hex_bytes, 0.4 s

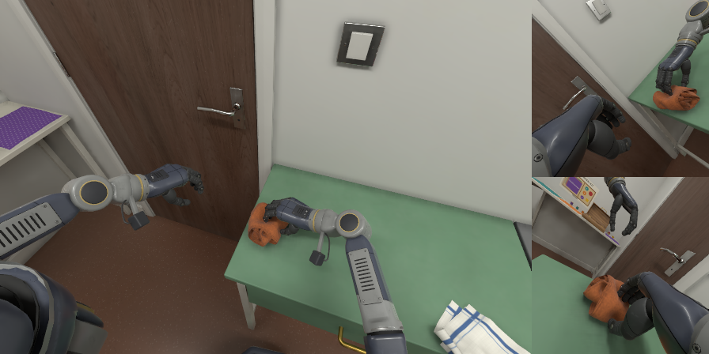R 29 626 373, -37 90 23, -76 -44 48, 42, tips 15 18 124, 21 76 126, 4 73 125, -12 75 122, -28 90 109. L -194 511 393, 24 94 24, -65 34 -68, 28, tips 15 -25 125, 21 -68 125, 4 -68 125, -13 -69 121, -28 -71 109. Base. Camera 1455, 0 75 67, 100 0 0

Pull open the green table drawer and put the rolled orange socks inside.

7FF834811800800800B3780082380180079E8028007B38018007BD7FE800800800800800800800800800B41800800800800800800800800800800800800800800800800800800
